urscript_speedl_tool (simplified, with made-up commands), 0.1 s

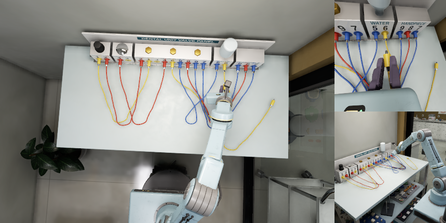R 262 1108 202, 25 62 75, 94 -33 -4, 13. Base. Camera 1264, 0 100 9, 100 0 0

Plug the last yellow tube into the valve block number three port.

speedl(in_tool([0.069, -0.174, -0.013, 0.00, 0.00, 0.00]), a=5)
rq_move(255)
set_base([0.000, 0.000, 0.00])
